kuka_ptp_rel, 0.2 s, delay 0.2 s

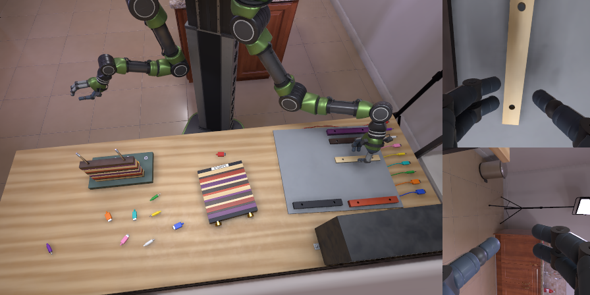R joints 50 -20 135 0 -80 0, 359 -551 969, 62 -74 -26, 17 -20 97, 34, tips 0 -26 146, 12 25 146, -12 25 146. L joints 81 34 78 33 -89 127, 233 813 929, 0 0 -100, 93 37 0, 34, tips 0 26 146, 12 -25 146, -12 -25 146. Torso joints 608. Base. Camera 899 387 1923, -45 -15 -88, -32 95 0

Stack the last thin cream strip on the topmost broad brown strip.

R: GRIP(34.0)
L: PTP_REL {A1 0.00, A2 -0.15, A3 -0.45, A4 0.01, A5 0.49, A6 -0.33}
L: GRIP(34.0)
